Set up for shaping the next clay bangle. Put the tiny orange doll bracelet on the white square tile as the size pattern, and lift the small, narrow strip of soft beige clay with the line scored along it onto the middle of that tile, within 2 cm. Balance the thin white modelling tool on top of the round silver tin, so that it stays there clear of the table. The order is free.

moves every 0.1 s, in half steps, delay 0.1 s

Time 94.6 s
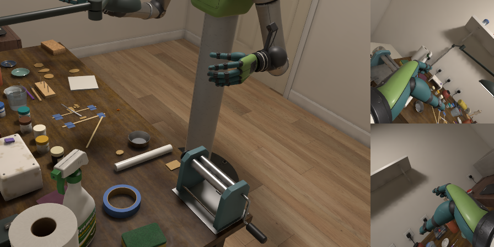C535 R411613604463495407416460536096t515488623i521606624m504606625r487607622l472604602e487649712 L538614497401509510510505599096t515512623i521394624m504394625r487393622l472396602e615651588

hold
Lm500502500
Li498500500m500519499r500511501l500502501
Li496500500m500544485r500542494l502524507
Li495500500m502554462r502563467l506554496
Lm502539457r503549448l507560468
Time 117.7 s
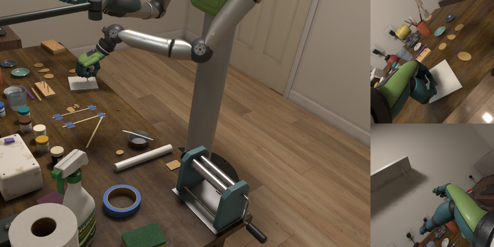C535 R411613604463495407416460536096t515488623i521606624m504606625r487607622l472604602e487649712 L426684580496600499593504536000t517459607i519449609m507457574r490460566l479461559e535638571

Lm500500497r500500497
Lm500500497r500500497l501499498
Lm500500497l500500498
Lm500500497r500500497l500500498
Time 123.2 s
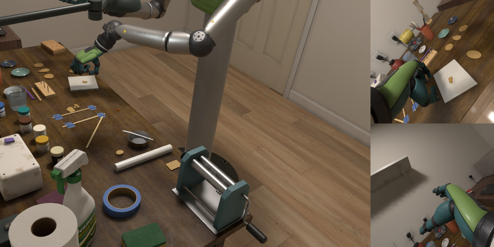C535 R411613604463495407416460536096t515488623i521606624m504606625r487607622l472604602e487649712 L429677570497600495596505526013t518473606i518433608m507457574r490460566l479461559e532623551

L568498453487532498500e564482434
L567500455487532498500
L566502457486534497500
L564504456486534497500
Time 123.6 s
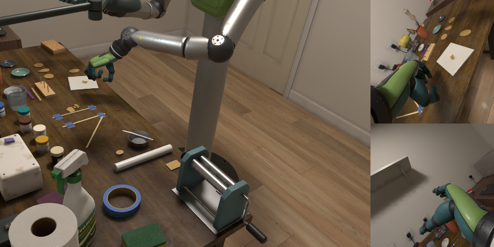C535 R411613604463495407416460536096t515488623i521606624m504606625r487607622l472604602e487649712 L444676559495599485600505502013t518473606i518433608m507457574r490460566l479461559e547620536

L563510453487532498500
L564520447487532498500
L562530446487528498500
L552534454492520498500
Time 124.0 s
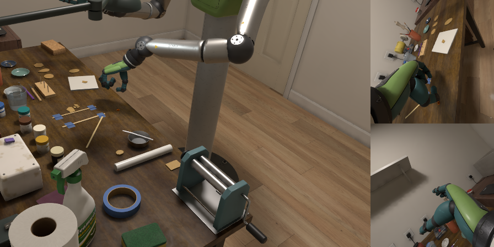C535 R411613604463495407416460536096t515488623i521606624m504606625r487607622l472604602e487649712 L458679548492597476597502477013t518473606i518433608m507457574r490460566l479461559e561614526

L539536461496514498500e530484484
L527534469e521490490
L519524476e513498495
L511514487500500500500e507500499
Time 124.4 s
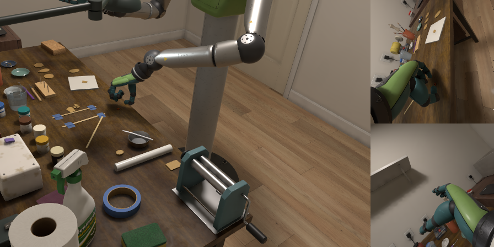C535 R411613604463495407416460536096t515488623i521606624m504606625r487607622l472604602e487649712 L465687540490596474595501469013t518473606i518433608m507457574r490460566l479461559e568611522

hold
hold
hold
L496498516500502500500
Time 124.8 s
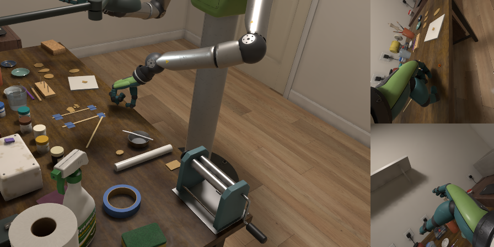C535 R411613604463495407416460536096t515488623i521606624m504606625r487607622l472604602e487649712 L466688539490596474595501469013t518473606i518433608m507457574r490460566l479461559e569611522

L492496534500506500500
L491498545500510500500
L492500547500512500500
L492502543500510500500
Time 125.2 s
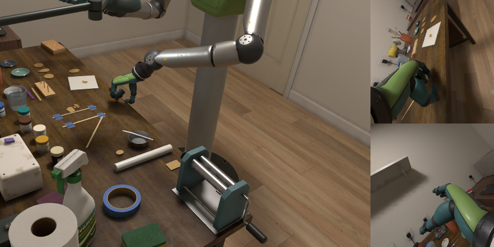C535 R411613604463495407416460536096t515488623i521606624m504606625r487607622l472604602e487649712 L465687547489596474593501464013t518473606i518433608m507457574r490460566l479461559e568612523

L495504533500508500500
L498504517
hold
hold
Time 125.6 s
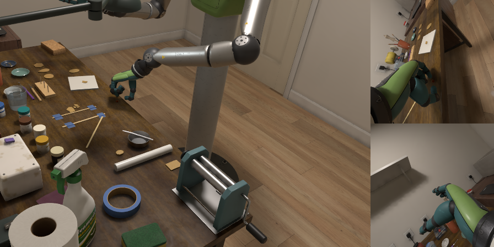C535 R411613604463495407416460536096t515488623i521606624m504606625r487607622l472604602e487649712 L464688552488596475591501459013t518473606i518433608m507457574r490460566l479461559e565614524

L498500499
Lt500497500i500503500
L496502500t500498499i500502499
L494506499t500497499i500503499m500500497r500500497l500500498
L494508499t500501500i500501500m499500500r499500500l500500501
L494506499t500499500i501502500m500500499r500500499l500500499
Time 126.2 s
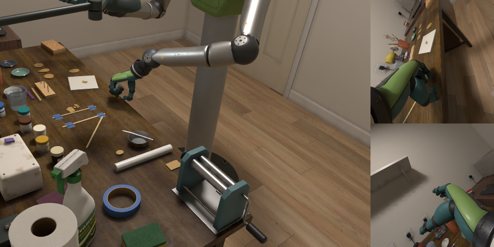C535 R411613604463495407416460536096t515488623i521606624m504606625r487607622l472604602e487649712 L463688552488596475591501459010t518471606i518436607m507457573r490460565l479461559e564614525

L492506498t500500501i500500501m500500502r500500502l500500501
L492506498t500499500i500502500m500500501r500500501
L495506497i500499500
L494508495i500499500
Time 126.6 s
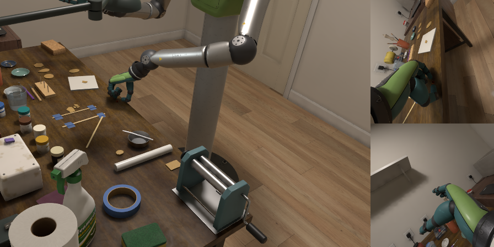C535 R411613604463495407416460536096t515488623i521606624m504606625r487607622l472604602e487649712 L461690552488596475591501459009t518470606i518437608m506457574r490460566l479461559e563615526

L494508495
L495506497
L493506496
L493506496
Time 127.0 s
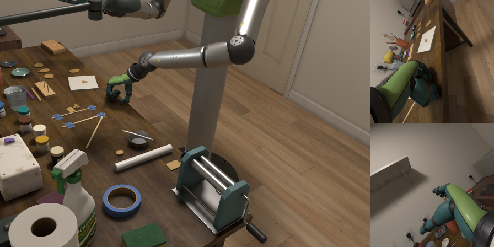C535 R411613604463495407416460536096t515488623i521606624m504606625r487607622l472604602e487649712 L460691551488596475591501459009t518470606i518436608m506457574r490460566l478461559e562615526

L500500500
Li499499501
Lt500500501
hold
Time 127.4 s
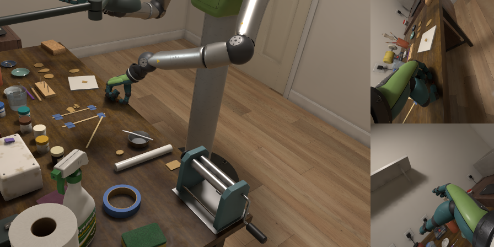C535 R411613604463495407416460536096t515488623i521606624m504606625r487607622l472604602e487649712 L459692551488596475591501459009t518470606i518436608m506457574r490460566l478461559e561615526

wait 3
L500502500t500497500i500502501
Lt500495500i501505500
hold
Li501505500
L502502501i500505501
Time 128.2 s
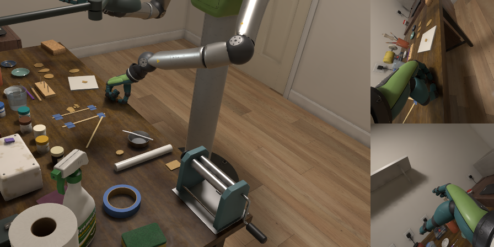C535 R411613604463495407416460536096t515488623i521606624m504606625r487607622l472604602e487649712 L459692551488596475591501459003t518466607i518440608m506457574r490460566l478461559e561615526

Lt500499500
Lt500498500i500505500
Lt500497500i501505500
Lt500500499i500502499
